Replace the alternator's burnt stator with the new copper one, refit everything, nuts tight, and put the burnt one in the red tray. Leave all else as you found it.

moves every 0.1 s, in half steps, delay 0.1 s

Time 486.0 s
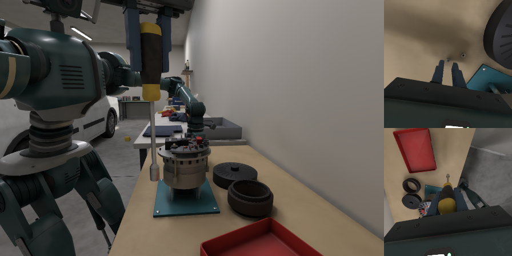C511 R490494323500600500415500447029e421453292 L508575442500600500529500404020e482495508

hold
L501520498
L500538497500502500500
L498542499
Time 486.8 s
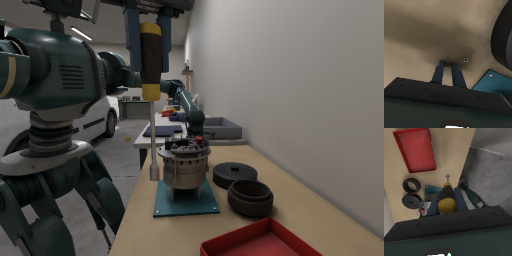C511 R490494323500600500415500447029e421453292 L508583441500600500528500404020e483499506

L500500500500500500480
hold
hold
hold
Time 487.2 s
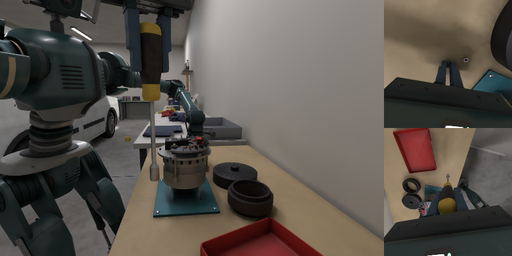C511 R490494323500600500415500447029e421453292 L508583441500600500528500404009e483499506

hold
hold
L500474500
L500442500
L500410500e497456518
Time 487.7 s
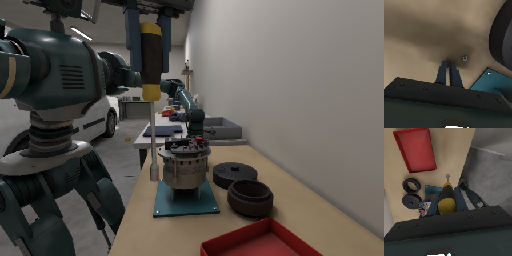C511 R490494323500600500415500447029e421453292 L508575441500600500528500404009e482496508

L498392499499500502500e496448519
L498384493e498448513
L495382484
L491388466502502501500
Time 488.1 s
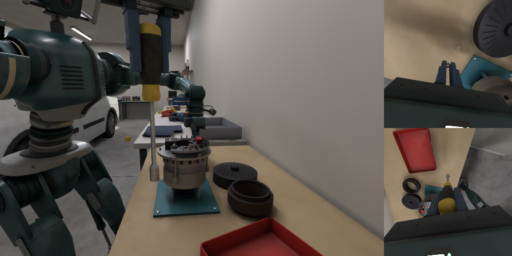C511 R490494323500600500415500447029e421453292 L507549439500600500528500404009e482486510

L485396446500510500500
L479420424500546500500
L476440406500584500500
L472464394500596500500
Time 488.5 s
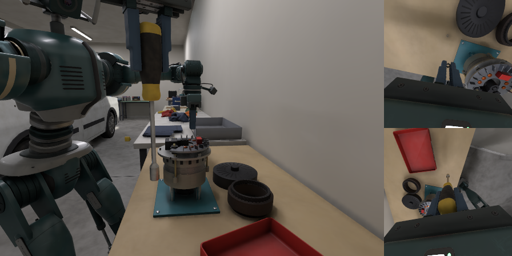C511 R490494323500600500415500447029e421453293 L502533422500600500486500401009e488479499

L470480384500592500500e534486398
L468496383500584500500e528492391
L469502381499582502500e519496389
L468504386499578502500e510504387
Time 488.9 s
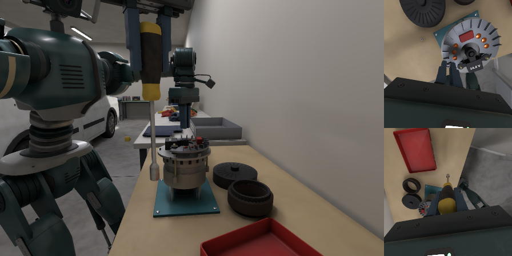C511 R490495323500600500415500447029e421453292 L496532396499600500430500429009e494477474

L473504397498570499500
L477504418498556499500
L487502445498538499500
L495500474498520499500
